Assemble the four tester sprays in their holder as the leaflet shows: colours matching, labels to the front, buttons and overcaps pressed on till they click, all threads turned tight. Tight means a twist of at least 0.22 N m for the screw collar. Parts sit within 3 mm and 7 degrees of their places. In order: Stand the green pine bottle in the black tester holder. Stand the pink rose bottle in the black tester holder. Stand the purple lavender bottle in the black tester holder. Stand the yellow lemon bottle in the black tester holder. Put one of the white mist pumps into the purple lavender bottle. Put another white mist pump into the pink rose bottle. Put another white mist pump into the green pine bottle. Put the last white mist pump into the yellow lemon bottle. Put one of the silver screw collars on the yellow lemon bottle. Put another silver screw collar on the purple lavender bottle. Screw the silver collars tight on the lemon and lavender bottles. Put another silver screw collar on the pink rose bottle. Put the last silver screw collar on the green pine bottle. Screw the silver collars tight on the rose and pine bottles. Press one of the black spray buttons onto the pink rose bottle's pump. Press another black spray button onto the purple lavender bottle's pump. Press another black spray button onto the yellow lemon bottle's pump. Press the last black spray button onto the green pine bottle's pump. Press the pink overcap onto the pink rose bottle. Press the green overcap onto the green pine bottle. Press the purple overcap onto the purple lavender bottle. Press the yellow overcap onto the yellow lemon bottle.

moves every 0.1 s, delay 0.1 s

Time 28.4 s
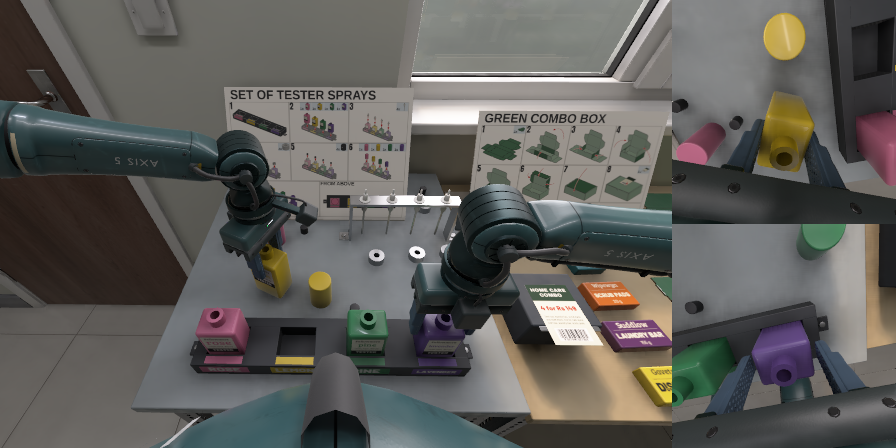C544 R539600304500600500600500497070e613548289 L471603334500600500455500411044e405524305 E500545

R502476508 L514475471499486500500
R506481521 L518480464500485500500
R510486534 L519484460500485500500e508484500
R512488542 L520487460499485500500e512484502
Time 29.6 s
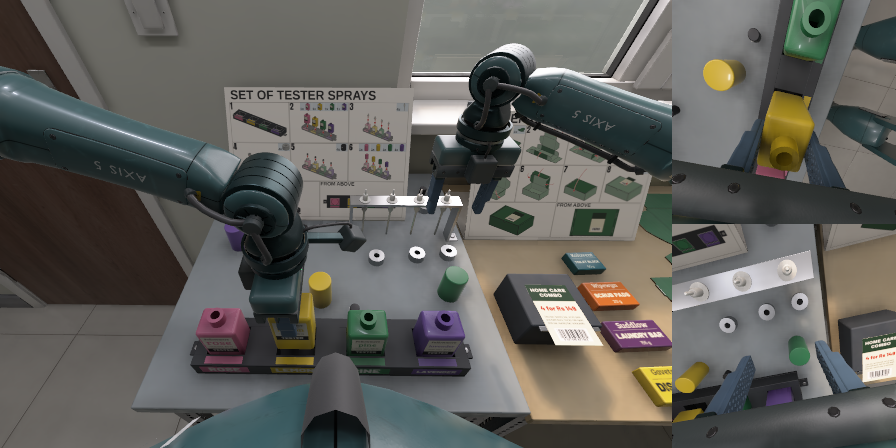C544 R553581351500600499600500498070e606539298 L484595305500600500498500400044e413515307 E500545

R512493543 L500500500
R510497537
R506503526
R503509514
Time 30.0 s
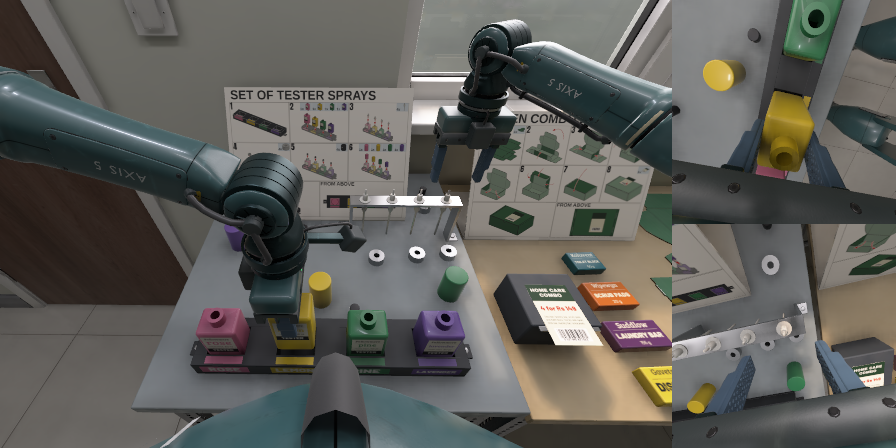C544 R558579368499600499600501498070e596537304 L485595305500600500498500400044e413515307 E500545

R501511505
R501507501
hold
hold
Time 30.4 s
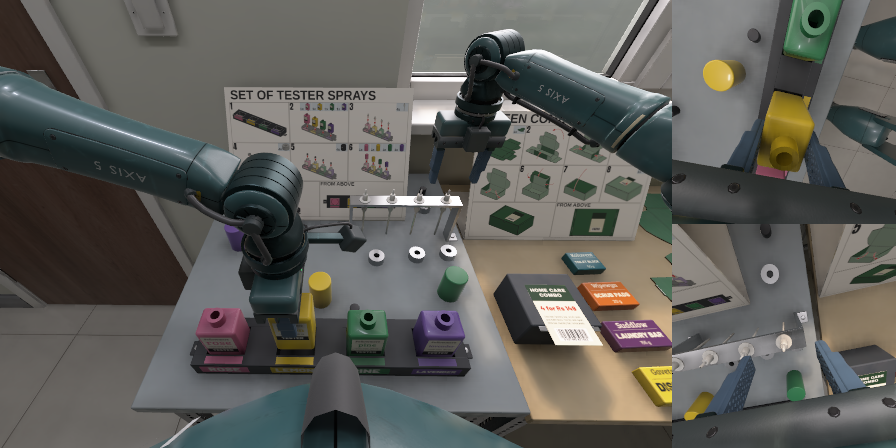C544 R558582371500600500600500498070e594538305 L485595305500600500498500400044e413515307 E500545

R499513499501500500460 L499504500
R498524497501500500460 L498508499
R499525498500500500460 L499509499
R500519499500500500463 L500510500
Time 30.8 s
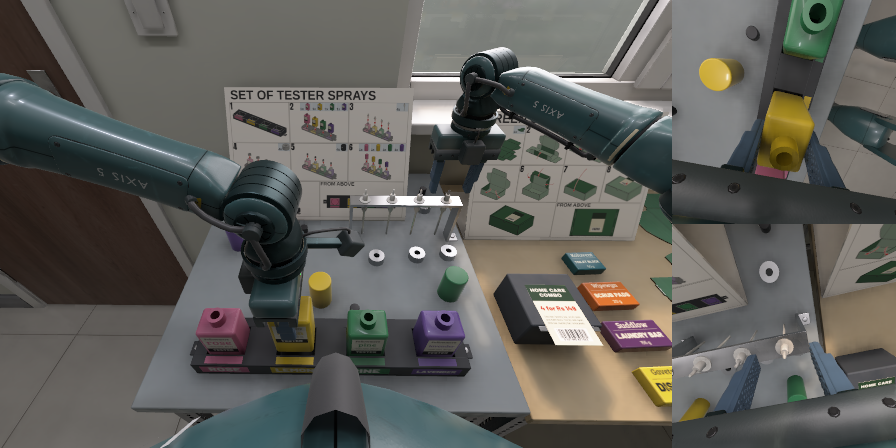C544 R558589370500600500600500498053e595540305 L484597304500600500498500400044e413516307 E500545

R500511499 L500513500
L500515500
L500513500
L500512500
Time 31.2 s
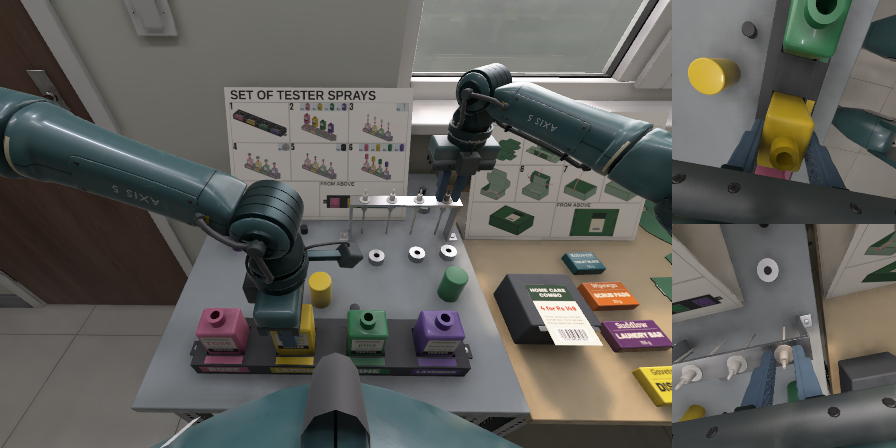C544 R558593370500600500600500498020e595543304 L484603304500600499498499400044e414519308 E500545

L500509500
L500505500e503500501
L500502500
hold
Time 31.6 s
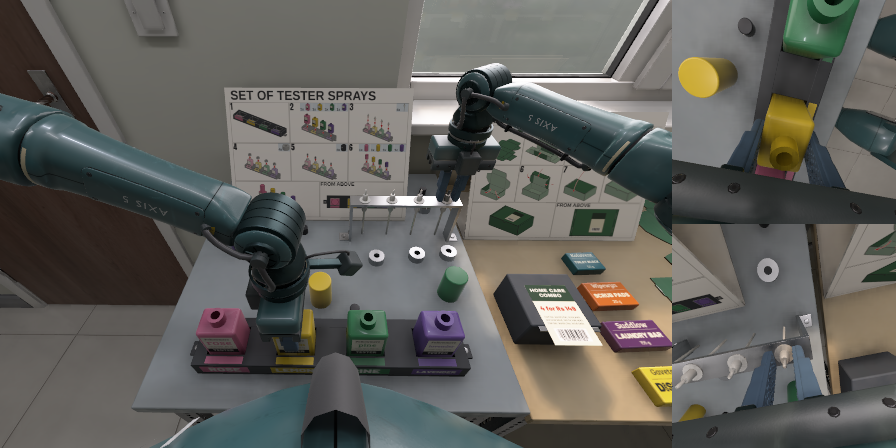C544 R558593370500600500600500498020e595543305 L484606304500600500498500400044e415521309 E500545

hold
hold
L500500500500500500500
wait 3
R500500500500500500488 L500500500500500500512
hold
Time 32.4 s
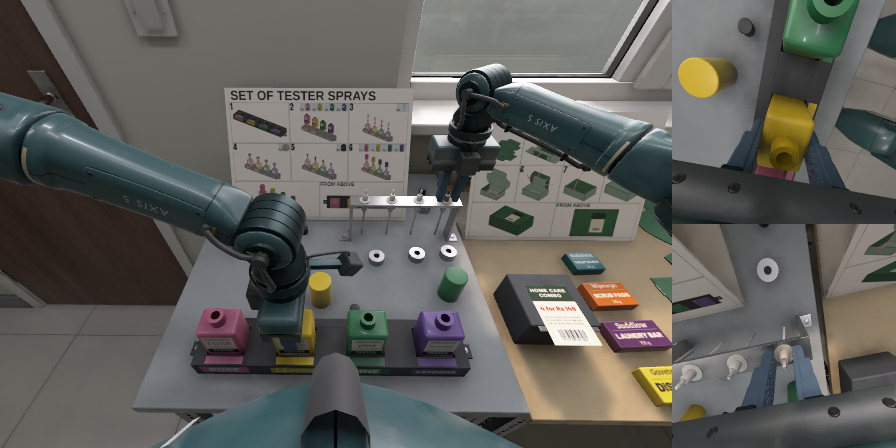C544 R558593370500600500600500498020e595543304 L484606304500600500498500400044e415521309 E500545

hold
R500500500500500500496
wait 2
R500499500 L500499500
R500489501 L500491500
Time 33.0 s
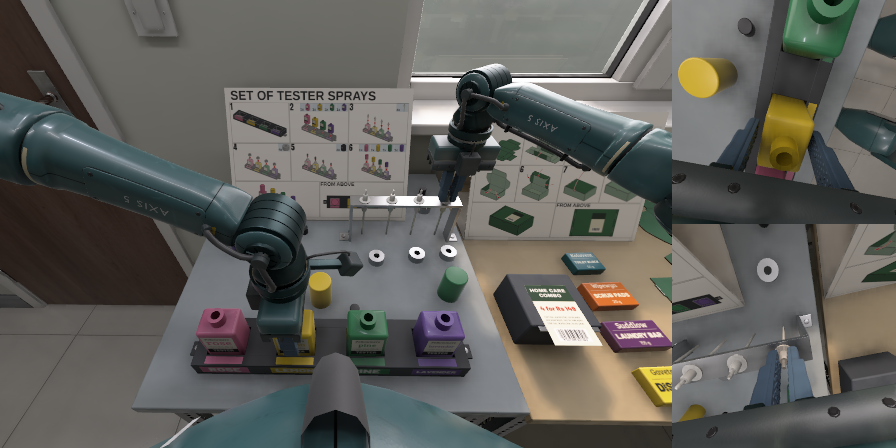C544 R558593370500600500600500498010e595543304 L484606304500600500498500400056e415521309 E500545

R500476501 L500479500
R499463500 L501470502500499499500
R500455500 L503466506500497498500
R500456500 L508471518500496498500
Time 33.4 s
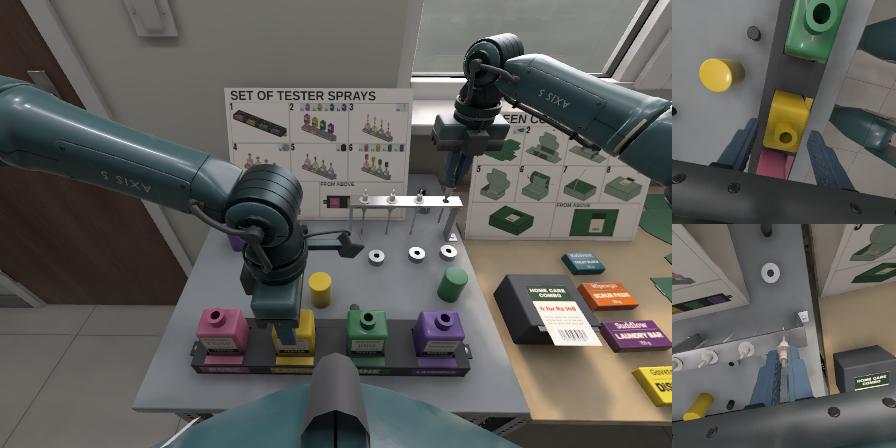C544 R558581370500600501600500498010e595538305 L484596305501600500499500400056e413517308 E500545

R500462499 L515479531500495497500
R499471495 L520486540500494496500
R496479487e507488495 L521490544500494496500e516502507
R493487472e517489489 L521492544500494496500e520502508
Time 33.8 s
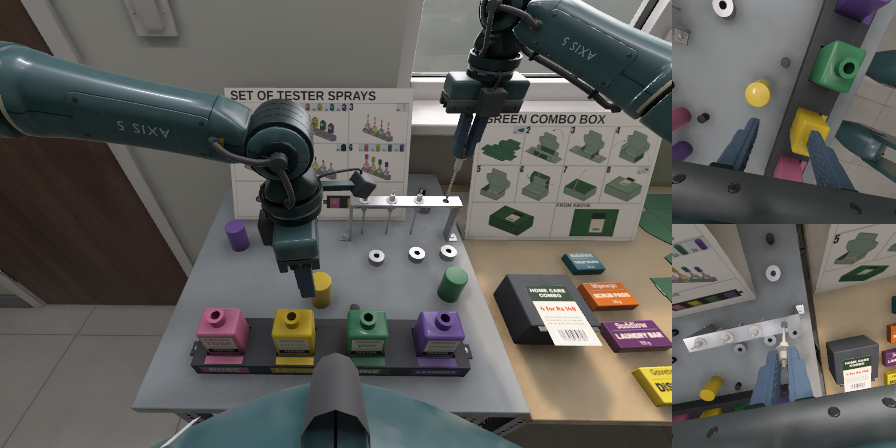C544 R557565368500600501600500498010e594531305 L492587320506600500507500400056e415514307 E500545

R490493460e524491484 L521492544501493496500
R488497454e524492483 L521492544501493496500
R486498451e521494484 L522492545502494496500
R486499450e517496486 L522493546502494496500
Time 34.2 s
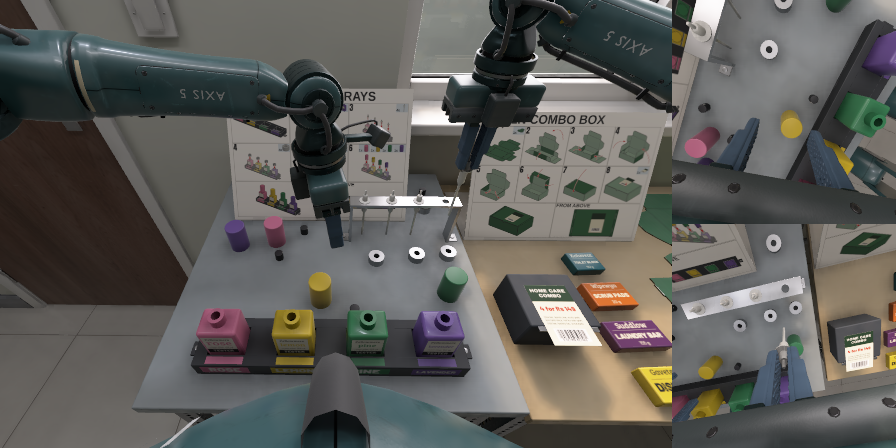C544 R553563351500600501600500498010e603526299 L501584339511599501517499402056e424516311 E500545

R487499450 L521493546502493496500
R487499451 L521493545501493496500
R486498450 L521493544502494496500
R486498450 L518497538502495497500
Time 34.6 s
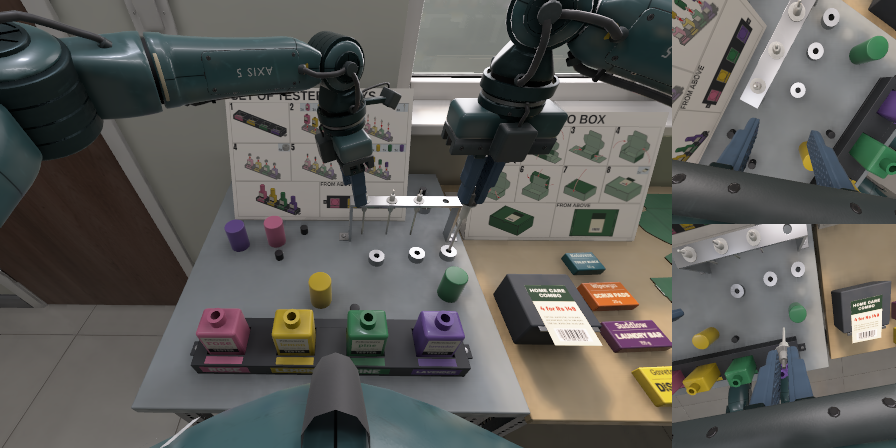C544 R546562329500600501600500498010e610525293 L511580359517598504527499404056e438520314 E500545

R486498452 L514501531502495498500
R487500456 L510507521
R490504463 L505511509501499499500
R493508476 L501510503
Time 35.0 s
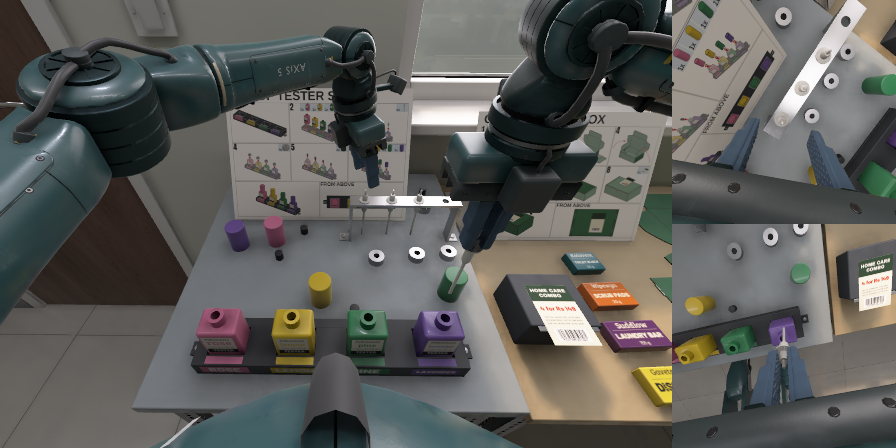C544 R541562309500600501600500499010e612524291 L516581370519598506532500405056e451524314 E500545

R496511489
R499508496
R500503499
hold
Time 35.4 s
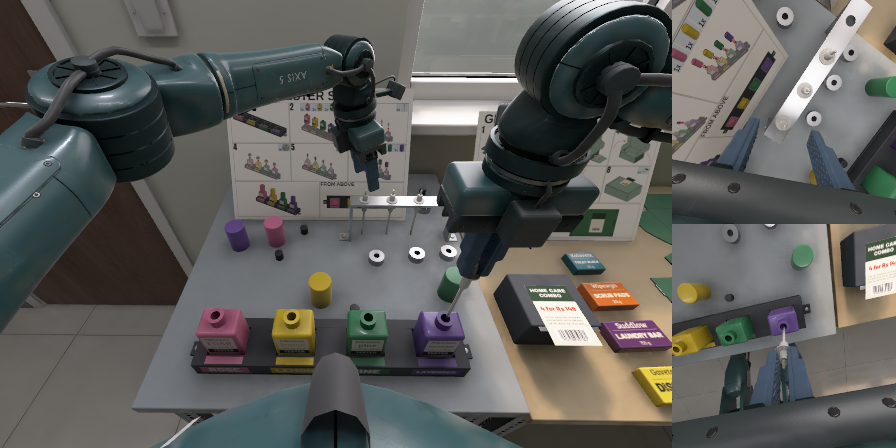C544 R539565304500600500600500498010e612525291 L516583371520598507532500405056e452526315 E500545

hold
R499504499501500500500 L500508499500499500464
R499508499 L500517499
R499516499501500501500 L500521499
R500524500 L500520500
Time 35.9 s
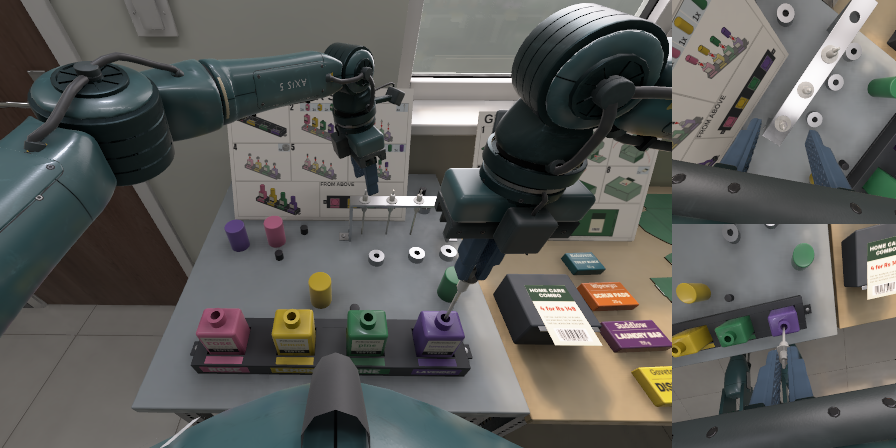C544 R539567304500600501600500498010e612526291 L516586370520598507533500406047e451528315 E500545

R500531500e502512499 L500516500
R500533500 L500511500
R500530499 L500505500
R500524500
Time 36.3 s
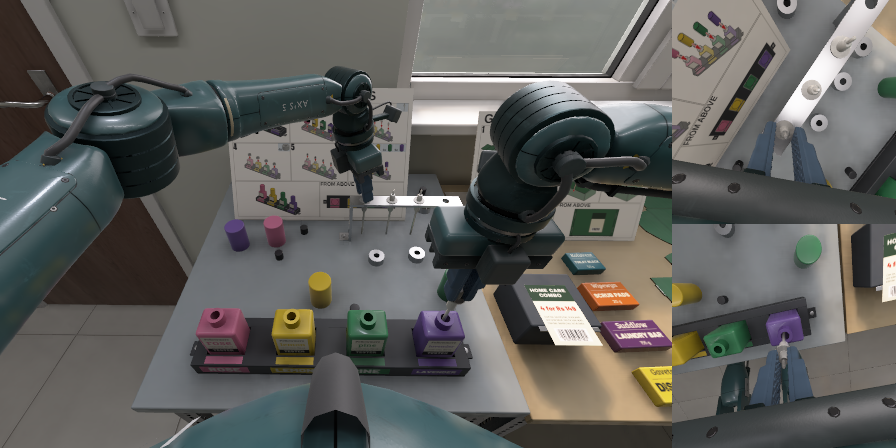C544 R539580304500600502600500498010e613531291 L516593370520598507533500406020e451531315 E500545

R500518500
R500515500 L500500500
R500513500
R500511500
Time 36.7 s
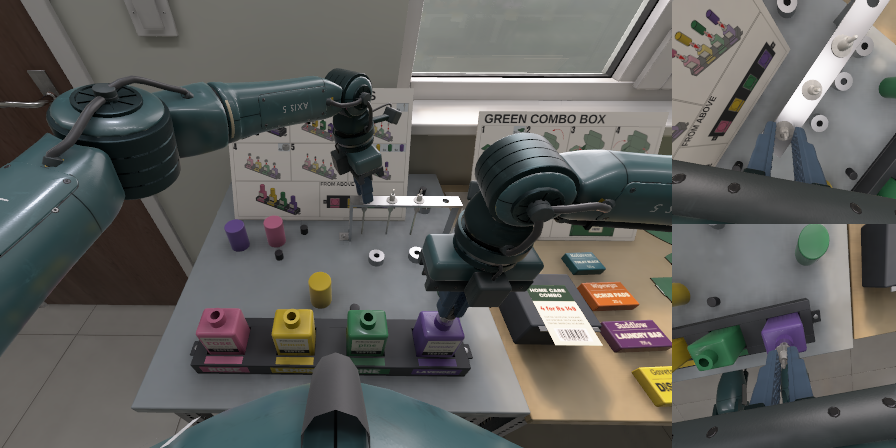C544 R539589304500600502600501498010e613536291 L516594370520598507533500406020e451531315 E500545

R500508500
R500506499
hold
hold
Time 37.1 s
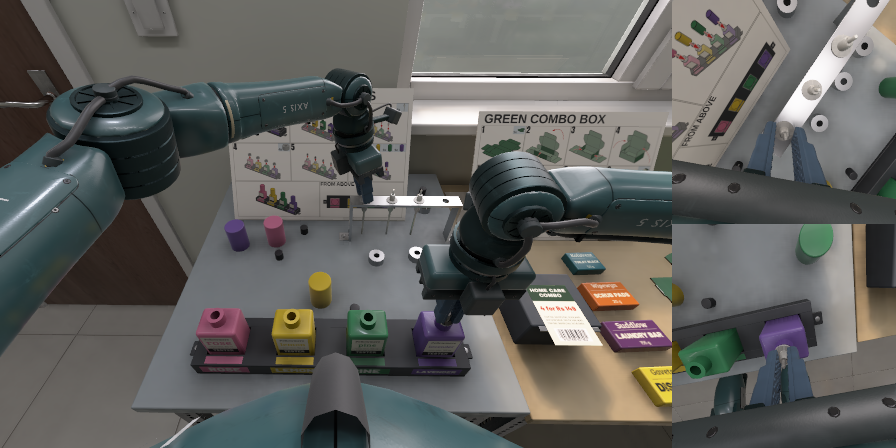C544 R539592304500600502600500498010e613538291 L516594370520598507533500406020e451531315 E500545

R500500500 L500501500
hold
hold
hold
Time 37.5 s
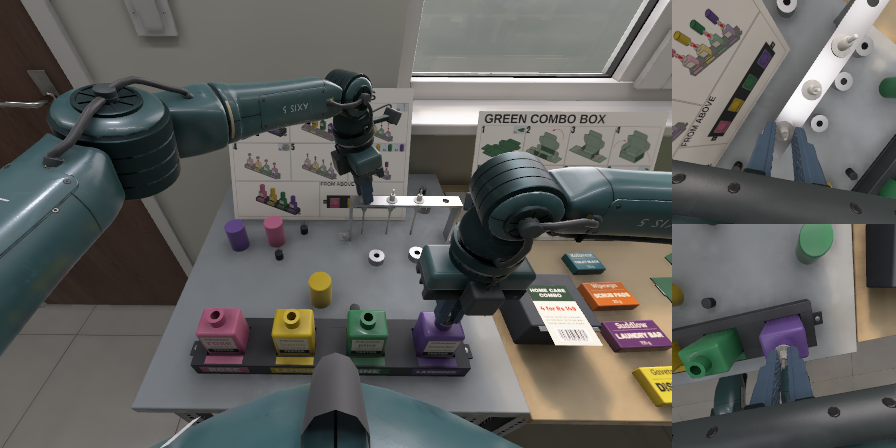C544 R539592304500600502600500498010e614538290 L516594370520598507533500406020e451531315 E500545

R500500500500500500513 L500500500501500500488
hold
L500499500500500500500
hold
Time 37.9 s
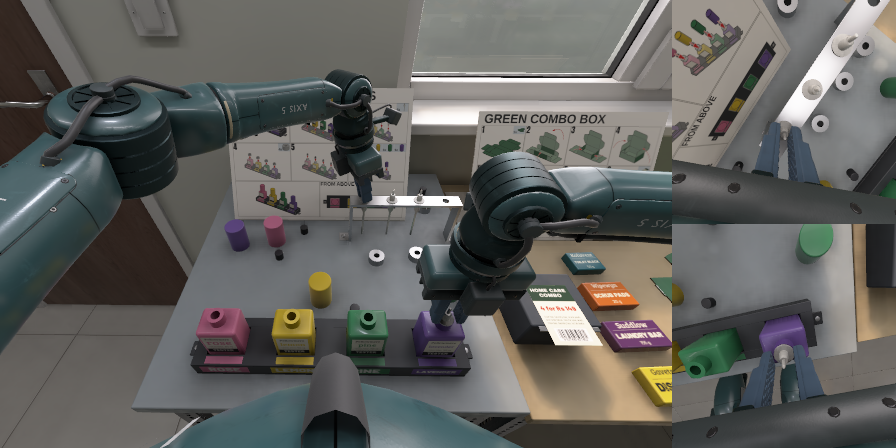C544 R539592304500600502600500498023e614538290 L516594370520598508533501406010e451531315 E500545

hold
R500493500 L500489500500500500497
R500484501 L500474500500500500497
R500482509 L500460500500500500497
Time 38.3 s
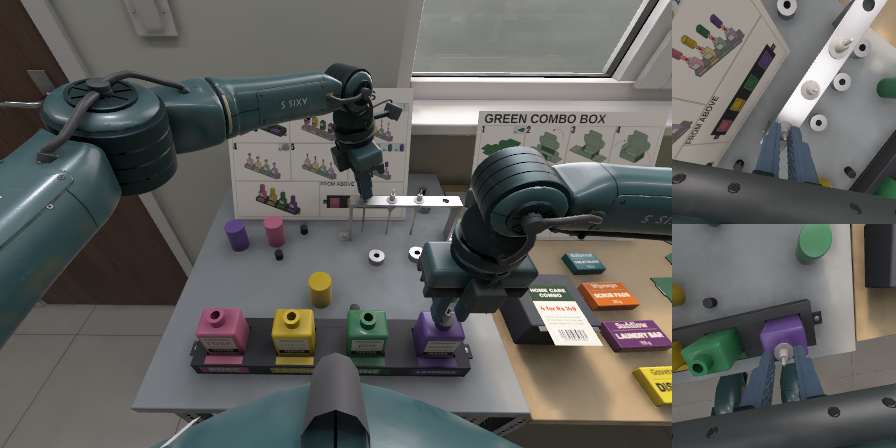C544 R539590304500600502600501498023e613537290 L516590370520598507533500406010e451530315 E500545

R501484520 L500452499
R502488533 L501454499
R503492543 L500461499
R503494549 L493471492
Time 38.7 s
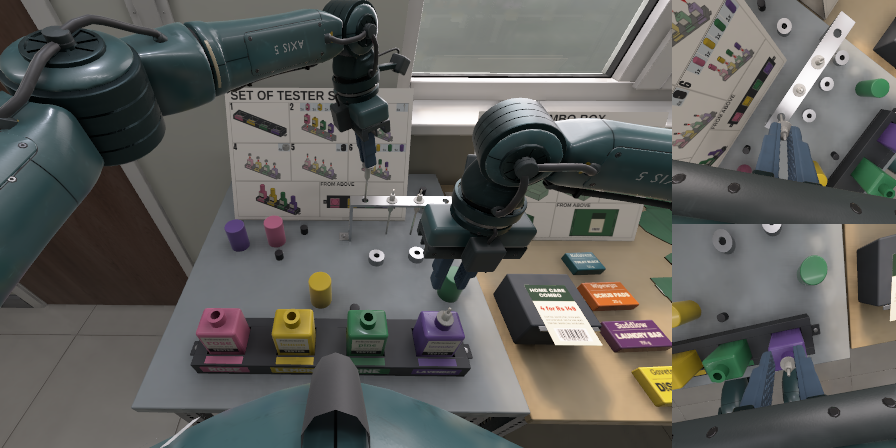C544 R540584315499600502600501498023e612535292 L517571370520598508533501406010e451521314 E500545

R503495549500500500500 L484482483
R503495549 L475490474
R503495549500500499500e484494513 L468495465
R504495549 L465497460
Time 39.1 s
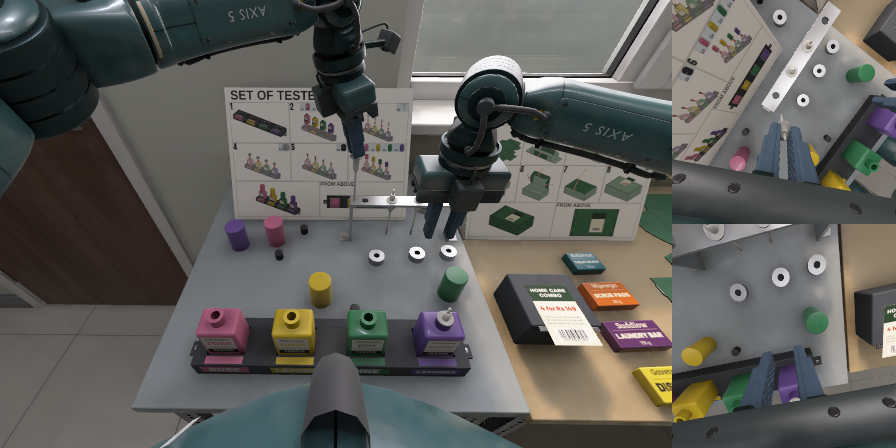C544 R542581336499600501600501498023e607534297 L508563361520598508533501406010e440514313 E500545

R503495550 L463498459
R503495549500500500500 L464499459
R503496548 L464498459e455493479
R503499541 L464499460499501501500e458495477
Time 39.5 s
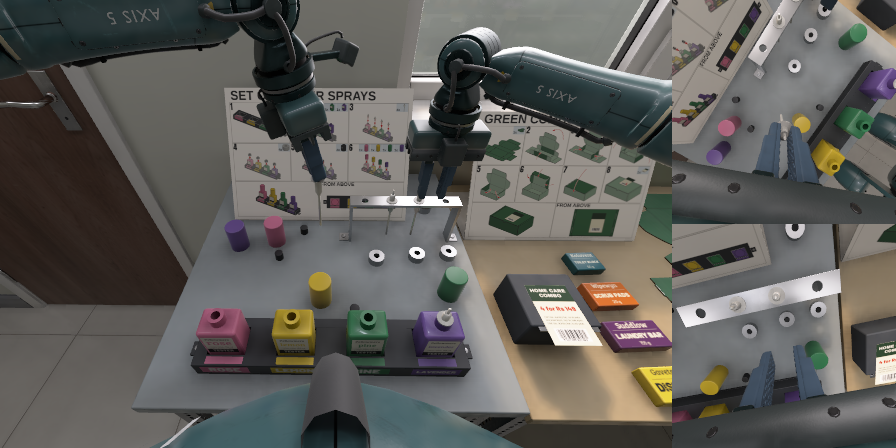C544 R543579358499600499600501498023e597532304 L492562343520598508533501406010e416511307 E500545

R503503535 L464499459e457498474
R501507522 L464499459e459500472
R500512510 L464499459
R501510503 L464499459
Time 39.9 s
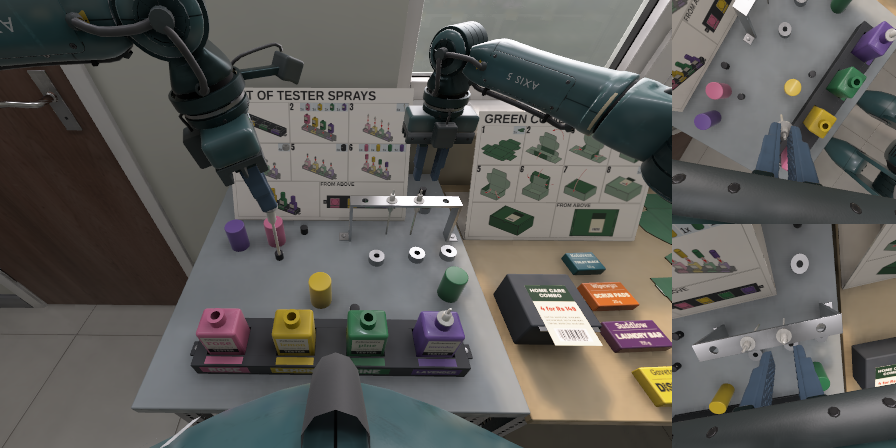C544 R544581370499600499600501498023e587532309 L476562326520598508533501405010e398509295 E500545

L464499460
L467501463
L472503468
L481508479
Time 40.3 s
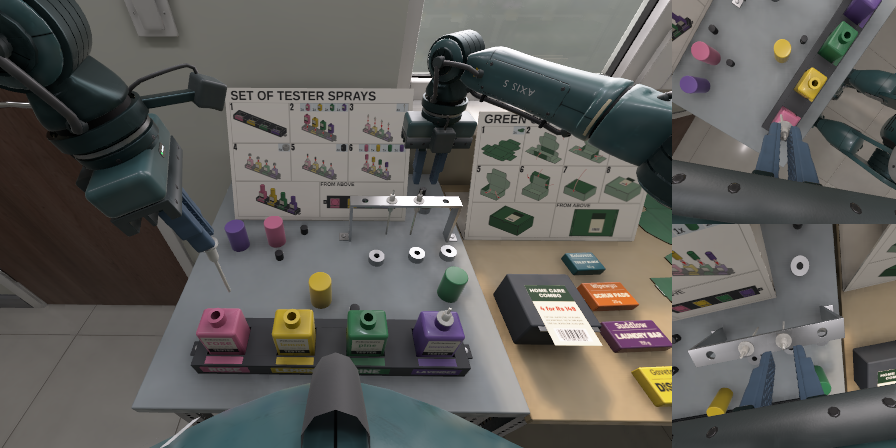C544 R544582371500600500600500498023e587533309 L461561309520598508533501405010e382513281 E500545

L491512490
L497510496
hold
hold
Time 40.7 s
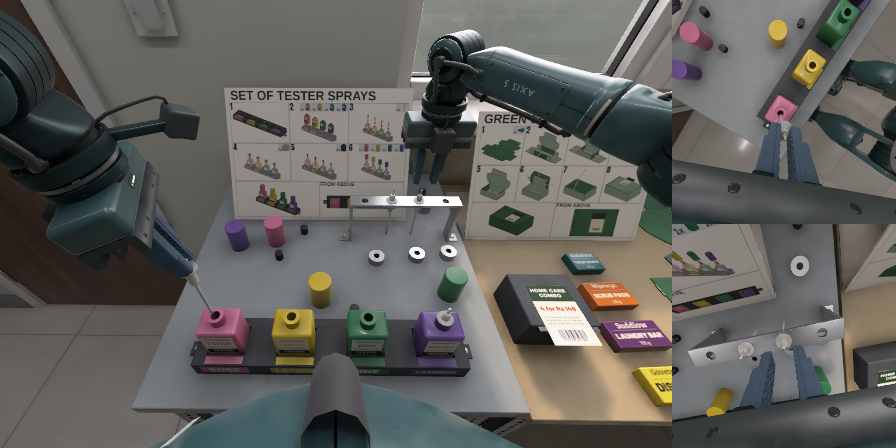C544 R544582371500600500600500498023e587533309 L457565305519598507532500405010e376517274 E500545

R499512499500500500497 L500504501
R499524498 L500509502
R499526498 L500517502
R500519500 L500524501500500499500e498506499
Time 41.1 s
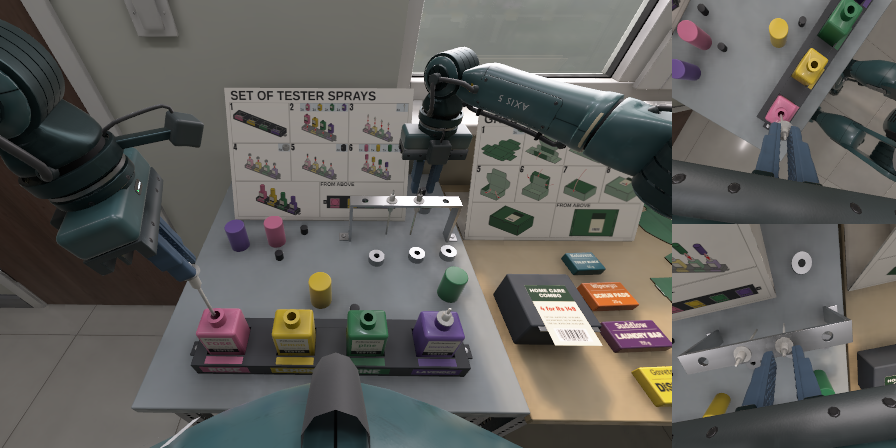C544 R544589370500600500600500498020e587536309 L457568305519598507532500405010e376518275 E500545

R500510500 L499530500
L499533500
L500530500
L500524500
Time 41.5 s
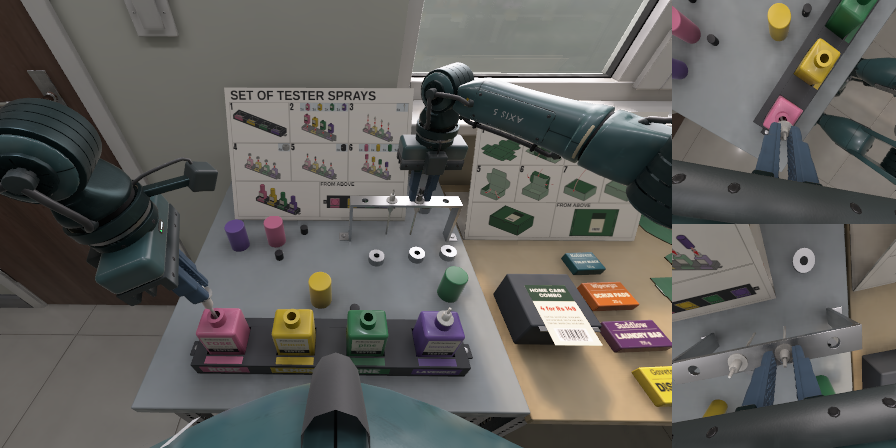C544 R544593370500600500600500498020e588538309 L457581305520598506532499405010e376522275 E500545

L500519500
L500515500
L500513500
L500511500
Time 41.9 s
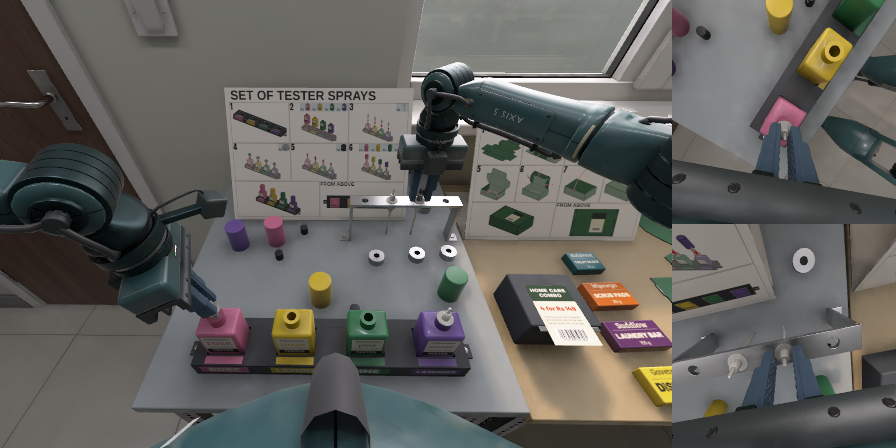C544 R544593370500600500600500498020e588538309 L457590305520598507532500405010e376526276 E500545

L500509500
L500506501
hold
L500501500
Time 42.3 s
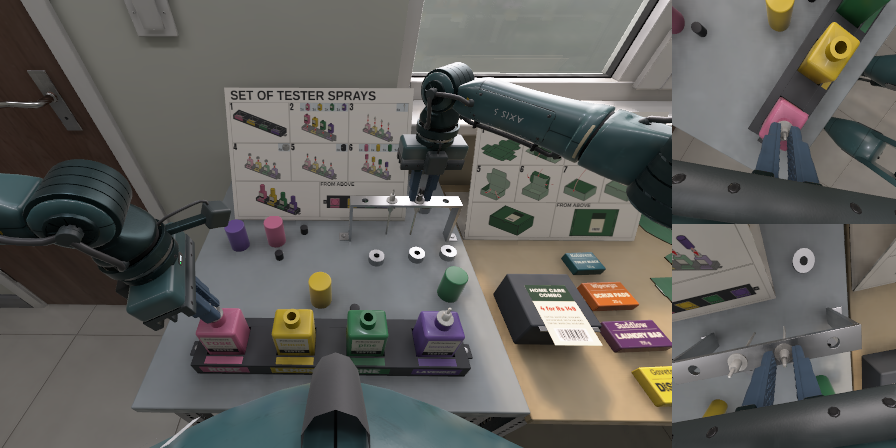C544 R544593370500600500600500498020e587538309 L457593305520598507532500405010e376527277 E500545

hold
hold
L500500500
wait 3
R500500500500500500488 L500500500500500500513
hold
hold
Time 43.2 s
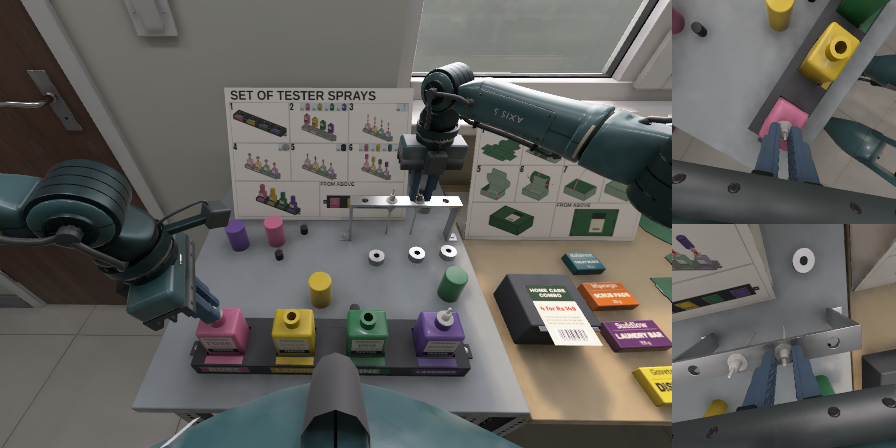C544 R544593370500600500600500498015e587538309 L457593305520598507532500405015e376527277 E500545

hold
R500495500 L500495500
R500482501500500500497 L499483500500501501500
R500468501500501500497 L493474503500502502500
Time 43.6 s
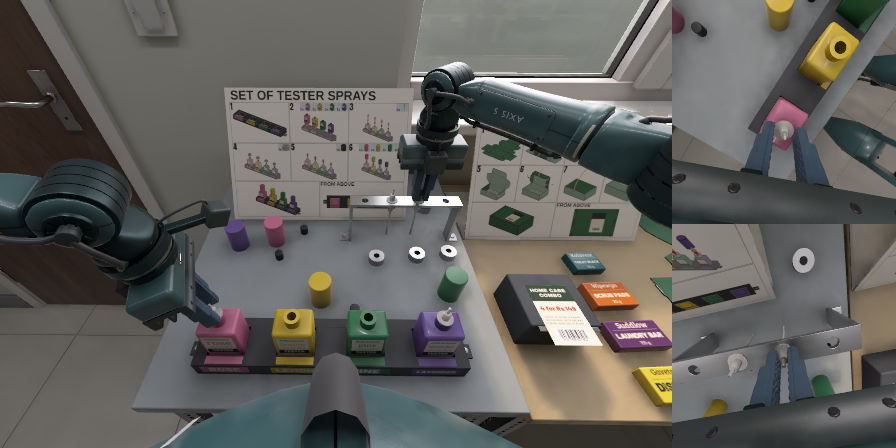C544 R544592370500600500600500498010e587538309 L457592305520598507532500405023e376527277 E500545

R500457500500500499497 L480473509500504502500
R499453500500500499497 L466477514499506503500
R499457500500500500497 L457484518498507504500
R498466497 L453489520499507505500
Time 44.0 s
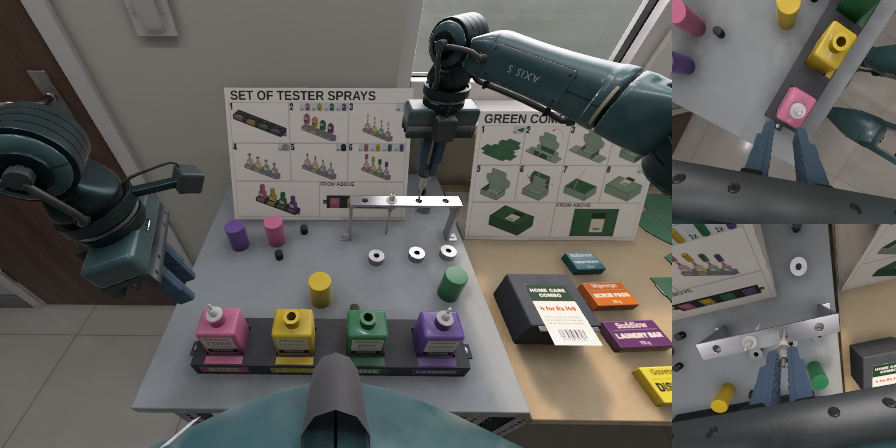C544 R544575370500600500600500498010e586530309 L449581309517598505527500404023e373525271 E500545

R494477489 L452491521499507505500
R489485477 L451491521499507505500e496500488
R483491464 L450491522499507505500
R479495456 L451491522500507505500
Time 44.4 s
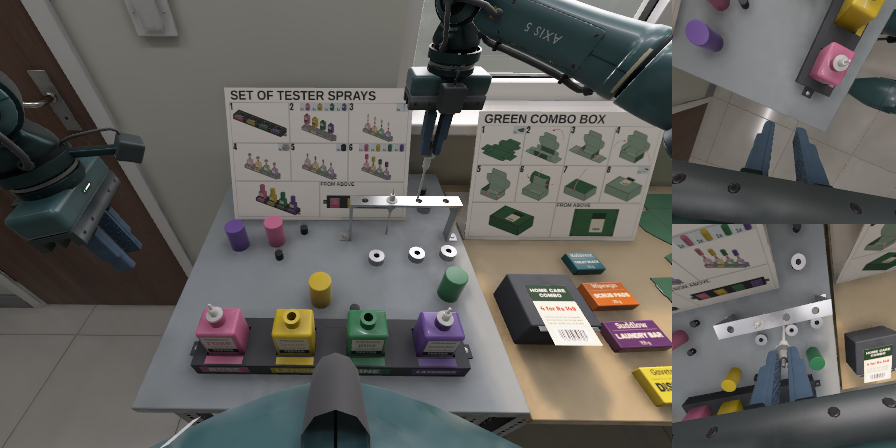C544 R541563365500600500600500498010e588525308 L428576318511599502516500401023e370527263 E500545

R478498454499500500500 L451492522500507505500
R477498452 L452492521500507505500
R477498452 L456492519500507505500
R478498453e503487496 L464494516500506505500
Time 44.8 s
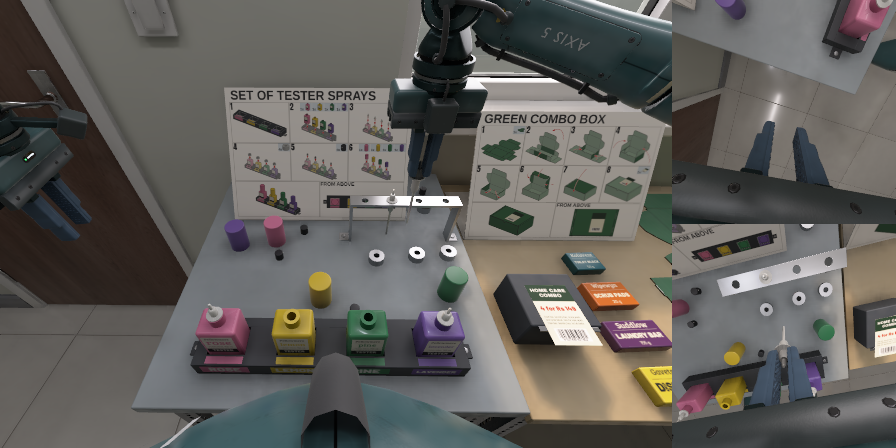C544 R531562345500600500600500498010e593524305 L406572328505600501505500400023e369527262 E500545

R477499453e499482497 L474496513500504504500
R477498453 L484498508
R477498453 L493499504
R478499455
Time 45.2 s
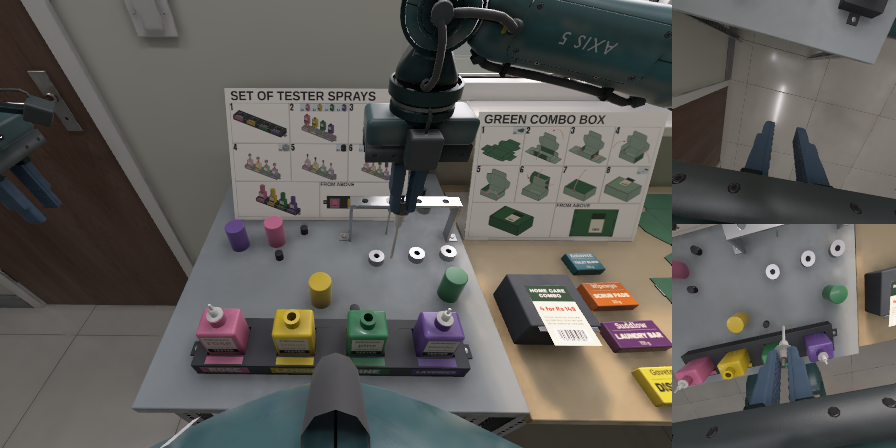C544 R521561324501600500600499498010e592519304 L394570334501600500499500400023e370527263 E500545

R481501460
R484505468
R491510483
R497511493 L500500500
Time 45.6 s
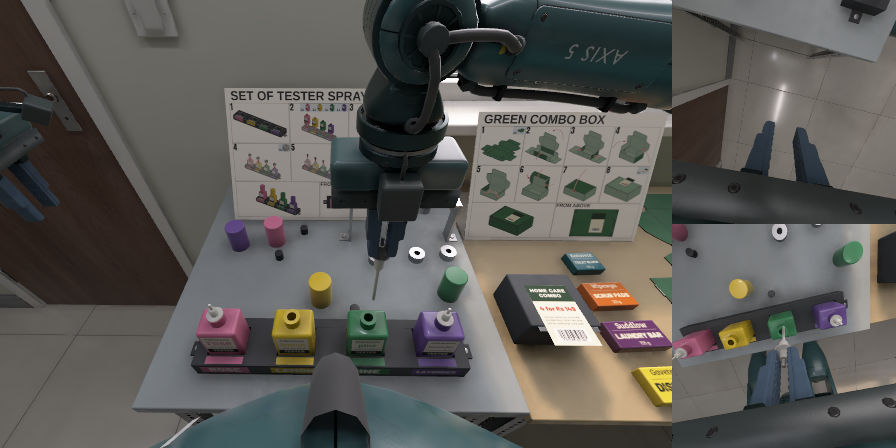C544 R513562307500600500600500498010e587517306 L394570334500600500499500400023e370527264 E500545

R499507498
R499502499 L500500500500501500500
hold
hold
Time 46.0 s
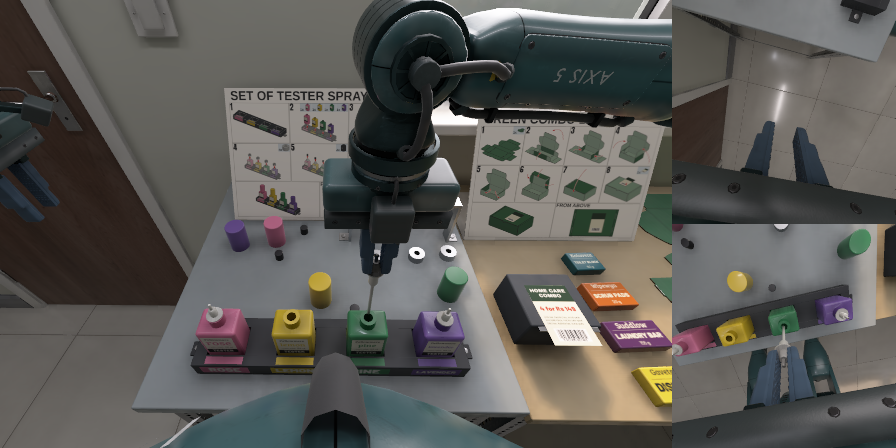C544 R512565305500600500600500498010e586518307 L394570334500600500499500400023e370527263 E500545

R501504499
R501509497
R501516498501500500500
R500524499
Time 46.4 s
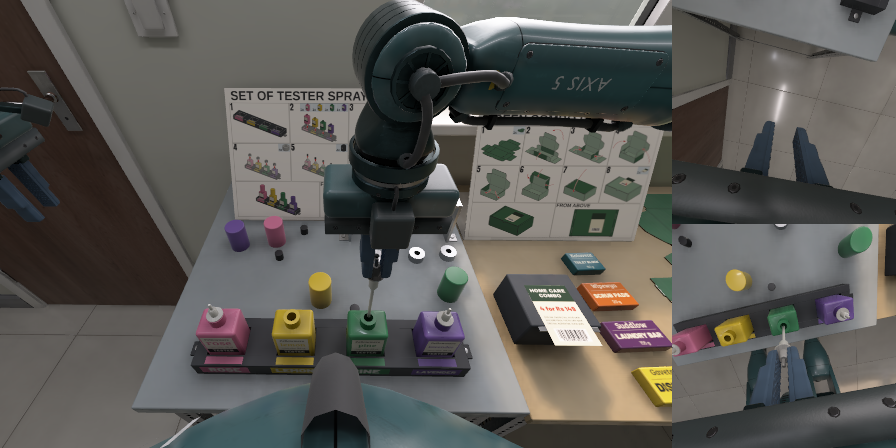C544 R512567304500600500600500498010e586519307 L394570334500600500498500400023e370527263 E500545

R500530500
R500533500
R500530500
R500524499
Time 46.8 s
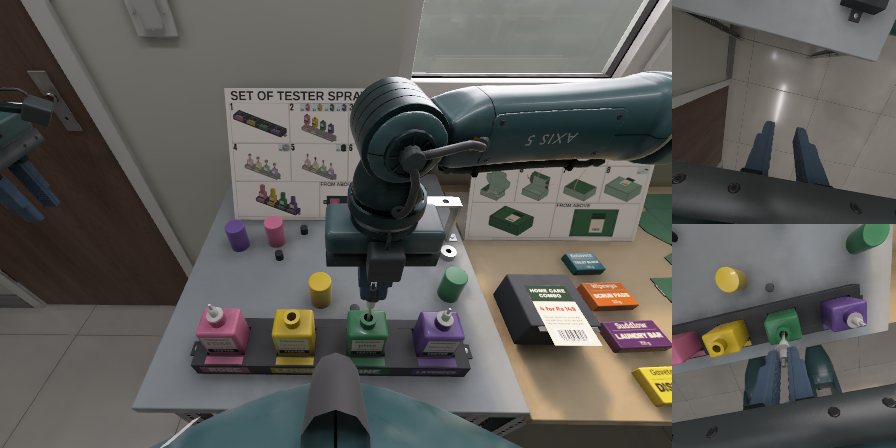C544 R512579304500600500600500498010e587526308 L394570334500600500498500400023e370527263 E500545

R500519499
R500515500
R500513500e501503500
R500511500 Le500498499
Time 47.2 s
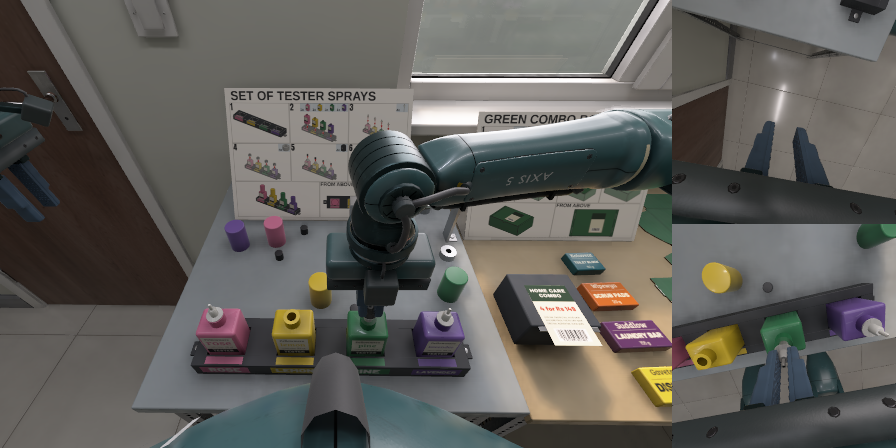C544 R512588304500600501600500498010e587531309 L394570334500600500498500400023e370527263 E500545

R499508500
R500505500
R500503500
hold
